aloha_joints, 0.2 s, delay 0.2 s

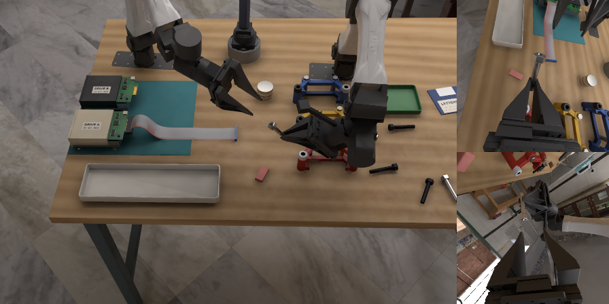R joints 37 5 122 -25 62 16, 387 63 186, 40 90 -17, -82 44 37, 38. L joints 0 27 91 70 41 86, 420 142 127, -10 -75 -65, -99 5 9, 9. Camera 1144 126 1007, -60 -10 -80, -12 99 -3
[0.001, 0.479, 1.581, 1.228, 0.715, 1.494, 0.12, 0.648, 0.081, 2.126, -0.437, 1.077, 0.288, 0.51]

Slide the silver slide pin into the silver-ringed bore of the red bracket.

[0.001, 0.479, 1.582, 1.228, 0.715, 1.494, 0.00, 0.652, 0.110, 2.119, -0.480, 1.068, 0.292, 0.51]
